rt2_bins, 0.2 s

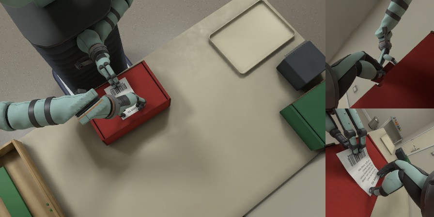R 488 -22 93, 14 -1 -99, 6 100 0, 39, tips 13 13 104, 17 65 105, 3 65 105. L 393 -16 99, 95 -6 -32, -31 2 -95, 0, tips 13 -37 104, 17 -45 105, 4 -45 105. Base. Camera 747 -100 966, -23 18 -96, 59 80 1

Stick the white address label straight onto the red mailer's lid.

0 128 128 127 128 128 128 129 128 128 128 128 128 128 128 128 128 128 128 128 128 128 128 254 128 128 128 128 128 128 128 128 128 128 128 128
